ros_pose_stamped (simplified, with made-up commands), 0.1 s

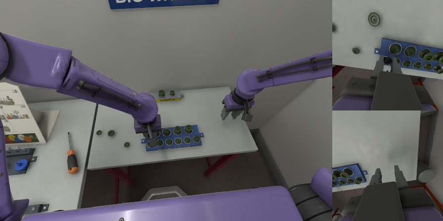R 423 -311 92, 0 0 -100, 1 -100 0, 38. L 381 33 64, 1 0 -100, 0 -100 0, 23. Base. Head -6 57. Camera 120 -7 637, 55 -5 -83, -10 -99 0
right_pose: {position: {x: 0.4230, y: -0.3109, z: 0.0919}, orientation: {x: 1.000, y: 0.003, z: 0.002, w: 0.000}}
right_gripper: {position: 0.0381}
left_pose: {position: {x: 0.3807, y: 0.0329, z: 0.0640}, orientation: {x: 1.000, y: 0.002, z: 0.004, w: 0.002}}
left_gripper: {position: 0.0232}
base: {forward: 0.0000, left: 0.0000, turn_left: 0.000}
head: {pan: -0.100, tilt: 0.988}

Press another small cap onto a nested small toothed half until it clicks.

right_pose: {position: {x: 0.4232, y: -0.3109, z: 0.0918}, orientation: {x: 1.000, y: 0.003, z: 0.002, w: 0.001}}
left_pose: {position: {x: 0.3570, y: 0.0389, z: 0.0606}, orientation: {x: 1.000, y: 0.003, z: 0.000, w: 0.001}}
left_gripper: {position: 0.0006}
head: {pan: -0.101, tilt: 0.988}
